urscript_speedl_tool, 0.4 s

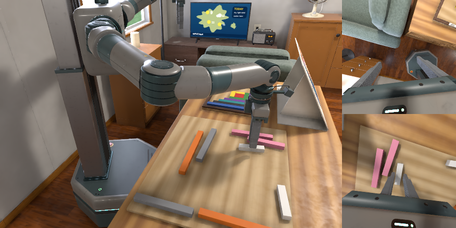R 275 547 714, -1 100 -1, -20 -1 -98, 30. L 45 302 1569, 0 100 0, 7 0 -100, 128. Base. Camera 595, -2 51 86, 100 3 0

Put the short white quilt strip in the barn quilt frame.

speedl(in_tool([0.000, 0.000, 0.031, 0.00, 0.00, 0.00]), a=5) # right
rq_move(195) # right
speedl(in_tool([0.000, 0.000, 0.000, 0.00, 0.00, 0.00]), a=5) # left
rq_move(0) # left
set_base([0.000, 0.000, 0.000])
